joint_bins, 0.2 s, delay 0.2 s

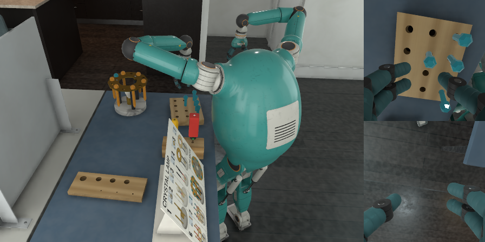R joints 113 80 -82 129 108 -84 2, 361 -199 216, 0 0 -100, 34 94 0, 58, tips 0 -38 145, 12 37 147, -12 36 147. L joints 107 74 -81 136 -80 80 -24, 334 170 171, 1 0 -100, -30 -95 -1, 33, tips 0 26 145, 12 -25 147, -12 -24 147. Torso joints 456. Base. Camera -825 841 933, 69 -40 -60, -49 -87 2

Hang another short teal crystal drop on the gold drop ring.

128 128 128 128 128 128 128 117 128 128 128 128 128 128 128 128 128 126 128 127 129 125 126 127 69 128 128 128 128 128 128 128 128 128 128 128 128 128
